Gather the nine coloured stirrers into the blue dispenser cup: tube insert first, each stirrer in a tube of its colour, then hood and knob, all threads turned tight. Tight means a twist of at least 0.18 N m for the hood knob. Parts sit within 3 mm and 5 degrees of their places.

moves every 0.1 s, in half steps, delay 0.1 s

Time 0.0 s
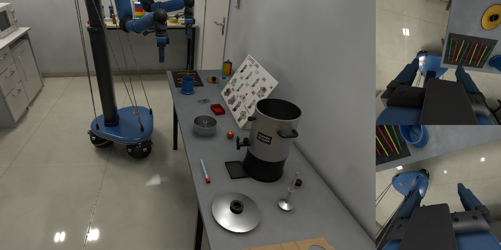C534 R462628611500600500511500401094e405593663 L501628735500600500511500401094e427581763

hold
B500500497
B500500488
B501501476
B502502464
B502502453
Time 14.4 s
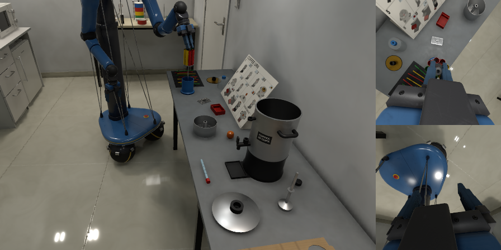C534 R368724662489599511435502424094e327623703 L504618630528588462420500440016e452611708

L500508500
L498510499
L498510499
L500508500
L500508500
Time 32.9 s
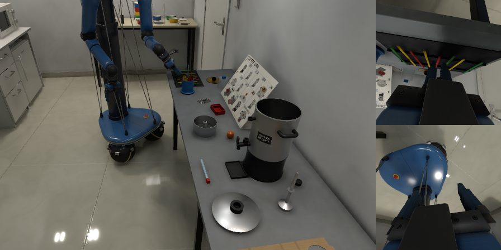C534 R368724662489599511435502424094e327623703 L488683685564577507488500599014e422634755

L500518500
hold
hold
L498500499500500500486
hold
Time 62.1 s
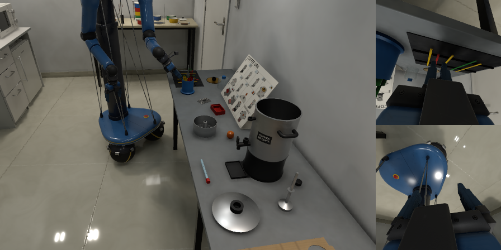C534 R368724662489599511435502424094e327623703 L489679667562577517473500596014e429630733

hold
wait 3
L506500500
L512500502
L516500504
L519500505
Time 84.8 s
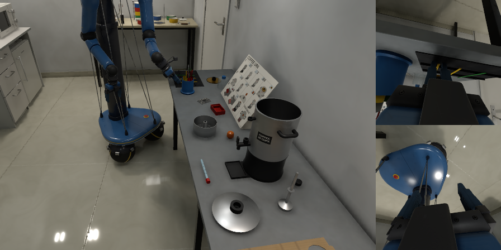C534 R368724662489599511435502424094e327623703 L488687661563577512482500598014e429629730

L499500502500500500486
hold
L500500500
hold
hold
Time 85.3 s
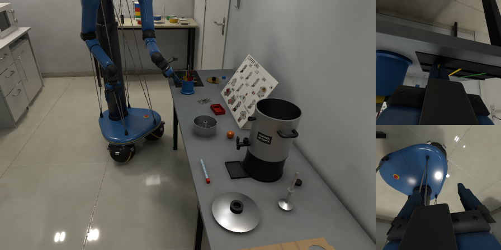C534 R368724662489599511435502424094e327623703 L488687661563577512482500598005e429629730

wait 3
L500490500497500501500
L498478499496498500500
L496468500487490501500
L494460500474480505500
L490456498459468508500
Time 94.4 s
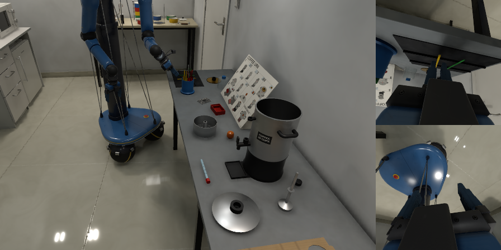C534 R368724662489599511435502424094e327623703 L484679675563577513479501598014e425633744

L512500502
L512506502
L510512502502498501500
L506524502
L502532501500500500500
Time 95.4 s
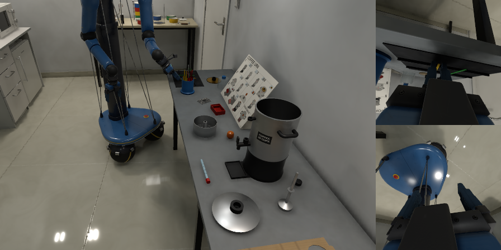C534 R368724662489599511435502424094e327623703 L486687675563577514478500598014e426633743

L500498500500500500486
hold
L500500500
hold
hold
hold
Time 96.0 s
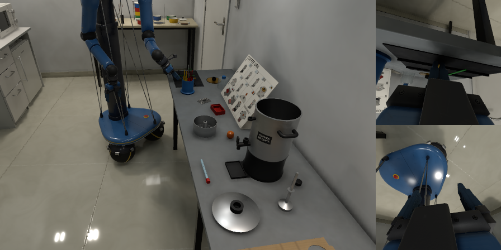C534 R368724662489599511435502424094e327623703 L486687675563577514478500598005e426633743

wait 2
L500488500
L498474499496498500500
L493456497483488504500
L490442494470478510500
L486426486453466516500
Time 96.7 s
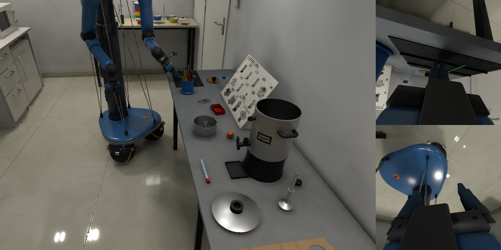C534 R368724662489599511435502424094e327623703 L485678674559580509470511595005e425633745

L483414478440456522500
L485406471435450524500
L492404465434450528500
L501404453435450531500
L509406443437452531500
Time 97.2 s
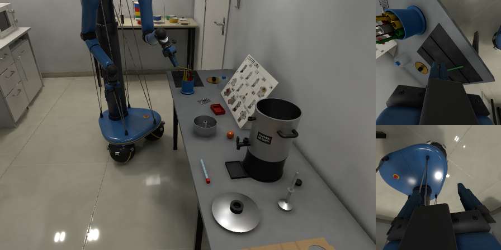C534 R368724662489599511435502424094e327623703 L482655667542589482431544558005e428633744

L516410436438454534500
L523412428439458537500
L532416422440460539500
L537420420442462540500
L539430425448468540500
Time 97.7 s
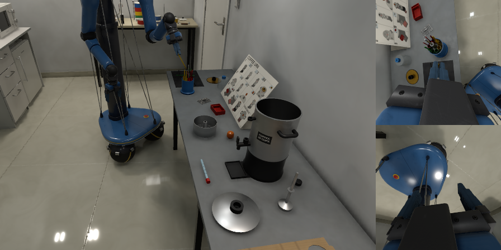C534 R368724662489599511435502424094e327623703 L489629646525578443404527494005e438629734

L537442433453474538500
L527478452464482527500
L517516472476490517500
L507536488
L501536496497498501500
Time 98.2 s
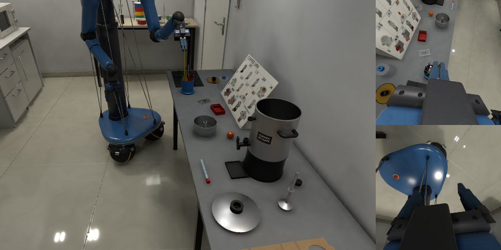C534 R368724662489599511435502424094e327623703 L496624634519564426403500476005e442627732

L498522499
hold
hold
hold
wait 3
L499502502
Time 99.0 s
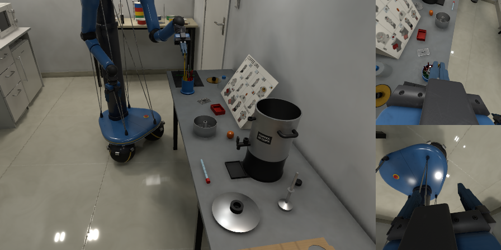C534 R368724662489599511435502424094e327623703 L496628634519564426403500475005e441628733

L499508502
L497524501
L497542501
L499560502
L500572500
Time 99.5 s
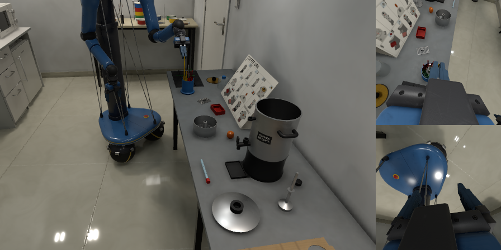C534 R368724662489599511435502424094e327623703 L495637634519564426403500475005e439629736

L500574500499500497500
L499570502
L499550502500500500500
L500530500500500500510
L500514500500500500509
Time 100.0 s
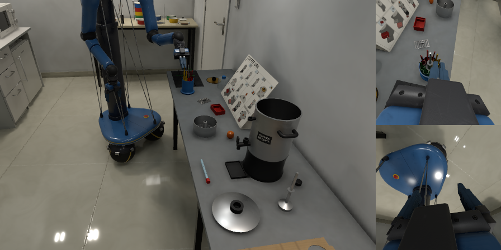C534 R368724662489599511435502424094e327623703 L495653634520564425403501475006e436631740

hold
hold
hold
hold
hold
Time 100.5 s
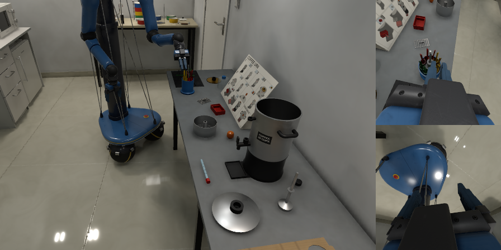C534 R368724662489599511435502424094e327623703 L495653634519564426403501475014e436631740

hold
hold
hold
hold
hold
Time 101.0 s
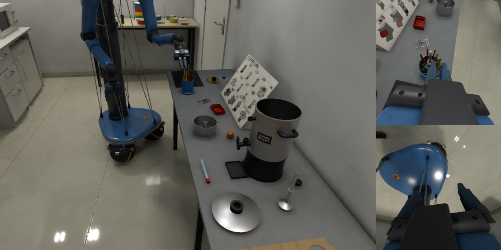C534 R368724662489599511435502424094e327623703 L495653634519564426403501475014e436631740

hold
hold
hold
L497488507
L496478516
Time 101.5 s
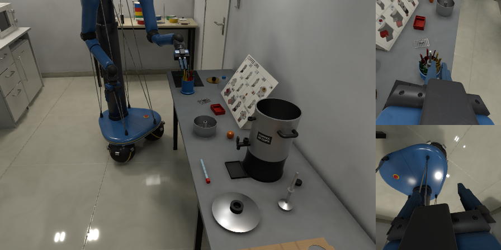C534 R368724662489599511435502424094e327623703 L495652635520564425403501475014e435631740

L493470523
L492470527503502497500
L487494529513510488500
L482522530522518476500
L476548536535528464500
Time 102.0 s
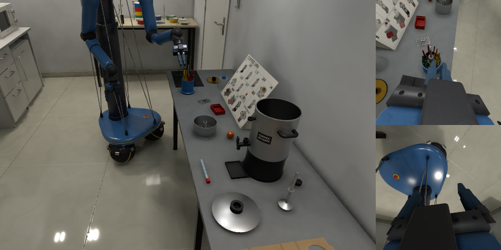C534 R368724662489599511435502424094e327623703 L492650642521568430402512483014e433632744

L471564547545536455500
L472564556550540453500
L473560565552544454500
L476552568554546454500
L480546569555548457500
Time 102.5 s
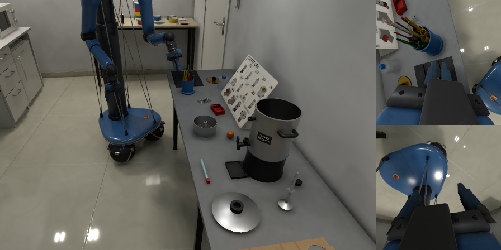C534 R368724662489599511435502424094e327623703 L484667660534585460424550541014e426634751

L485538573558548460500
L488530575559546463500
L490522576559546465500
L492514576560546465500
L493506574559544469500
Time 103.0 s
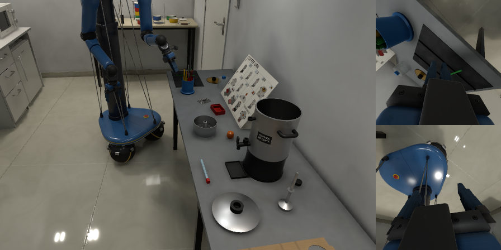C534 R368724662489599511435502424094e327623703 L482674679550585487465534587014e420634759

L495502569558540473500
L499510553547532477500
L500520539535522486500
L500524523520512493500
L501522509508504497500
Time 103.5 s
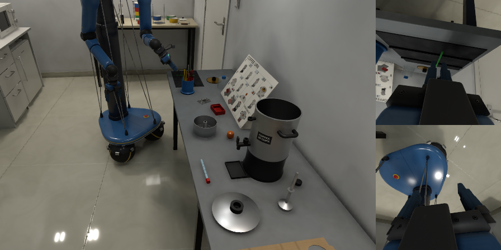C534 R368724662489599511435502424094e327623703 L481677692564577503493501600014e418634766

L501514503503502499500
L500504500
hold
hold
hold
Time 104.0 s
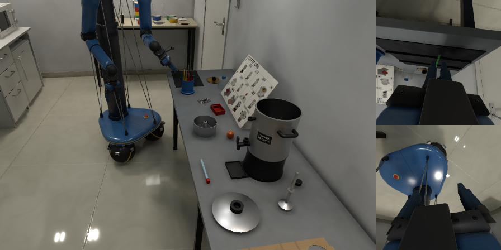C534 R368724662489599511435502424094e327623703 L481679692564577504494500600014e418634766

hold
hold
hold
hold
L506500500
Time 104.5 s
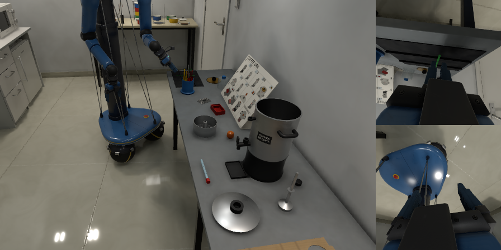C534 R368724662489599511435502424094e327623703 L481679692564577504494500600014e418634766

L513500501
L513506501
L508514501
L504526501
L500532500
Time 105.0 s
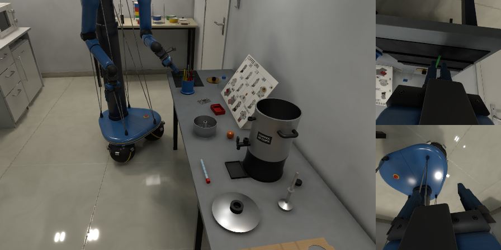C534 R368724662489599511435502424094e327623703 L483682692564577504494500600014e418634765

L500526500
L500518500
L500510500
hold
hold
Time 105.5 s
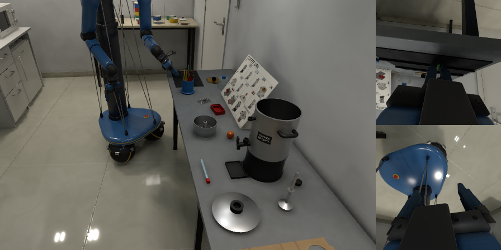C534 R368724662489599511435502424094e327623703 L483687692564577504494500600014e418634765

L500498500500498500486
hold
L500500500500500500500
hold
hold
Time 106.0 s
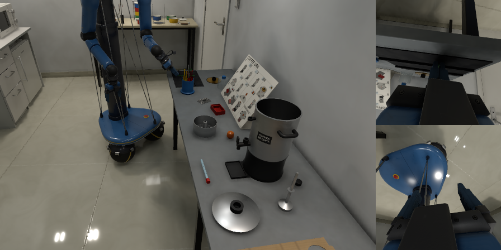C534 R368724662489599511435502424094e327623703 L483687692564577504494500600005e418634765

hold
L500490500
L500478496497498501500
L503468482486488503500
L506462468472478506500
L509458448455466511500
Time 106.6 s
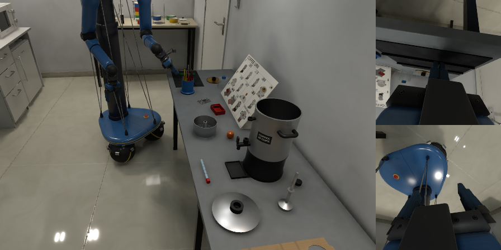C534 R368724662489599511435502424094e327623703 L484681690563578502488507599005e419634763

L514454430443454515500
L516448425438448517500
L517442423435448520500
L519436424436448522500
L520430426437448525500
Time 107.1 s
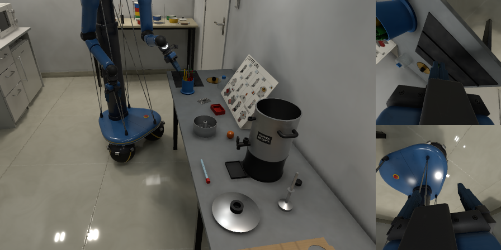C534 R368724662489599511435502424094e327623703 L488665668552583480439552560005e424634751

L519424428436450527500
L519420432438452528500
L521416435441454531500
L519410439442456534500
L518406443441458535500
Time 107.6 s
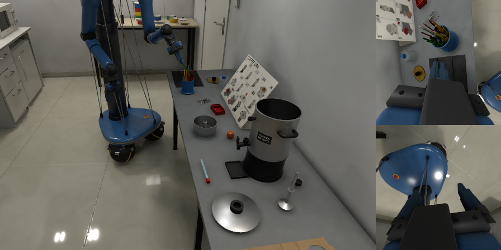C534 R368724662489599511435502424094e327623703 L494643650544578455412546494005e432631739

L518404447443460538500
L517410455449464538500
L514424465455470534500
L509466476467478524500
L506506485479488516500
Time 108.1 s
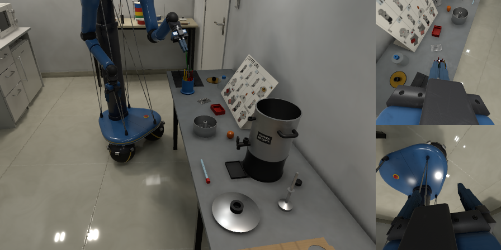C534 R368724662489599511435502424094e327623703 L498623639538567436411507455005e439628732

L502528494
L500532500497498501500
L499520502
L500506500
hold
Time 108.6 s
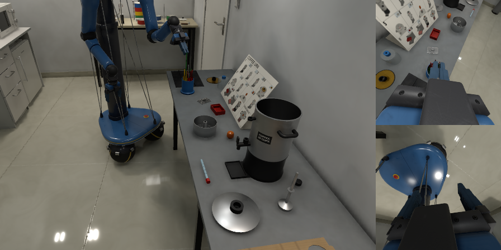C534 R368724662489599511435502424094e327623703 L498628638538564433413500451005e437629735

L500500500
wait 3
L500502500
L500506500
L500518500
L500534500
L499552502
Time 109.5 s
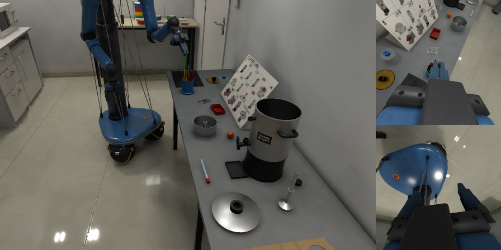C534 R368724662489599511435502424094e327623703 L498631638538564433413500451005e436630736

L499564502
L500566500
L500560500
L499544502
L499526502500500500510
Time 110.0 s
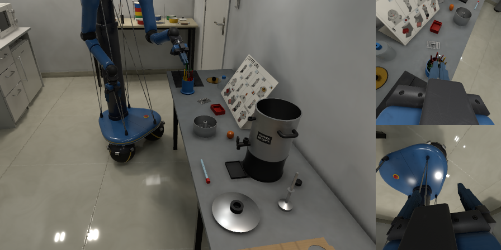C534 R368724662489599511435502424094e327623703 L498648638538564433413500451005e433632741

L500512500500500500509
hold
hold
hold
hold
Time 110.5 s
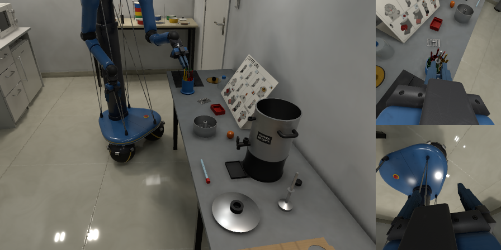C534 R368724662489599511435502424094e327623703 L498650638538564433413500451014e433632741

hold
hold
hold
hold
hold
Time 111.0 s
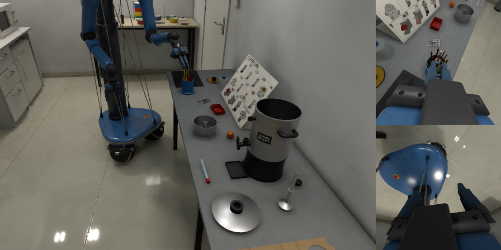C534 R368724662489599511435502424094e327623703 L498650638538564433413500451014e433632741

hold
hold
hold
L495486507
L492474516
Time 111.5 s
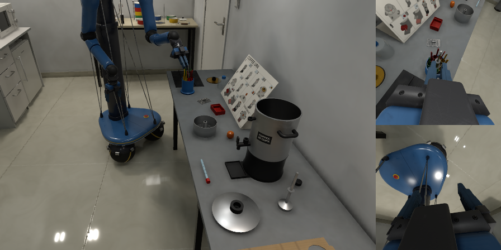C534 R368724662489599511435502424094e327623703 L498650638538564433413500451014e432632742

L492464521
L502464522501498503500
L533478515503492503500
L567494504505488504540
L600506502507482505540
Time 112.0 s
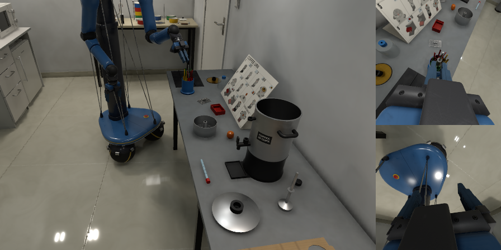C534 R368724662489599511435502424094e327623703 L502642643539566436415499448014e435631740

L625512509507478505540
L633520521509476505540
L632530531509476505530
L630540541508476507500
L623548549508476507500
